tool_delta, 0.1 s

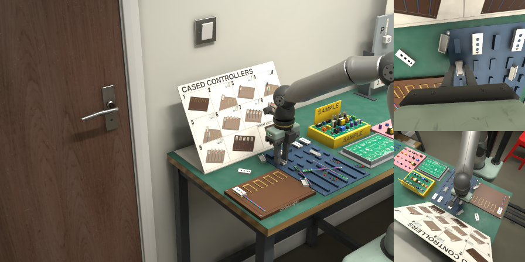R 266 834 1437, 0 100 0, 82 0 57, 25. Camera 857, -1 45 89, 100 2 0

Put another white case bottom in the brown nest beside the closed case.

R500500500500500499491
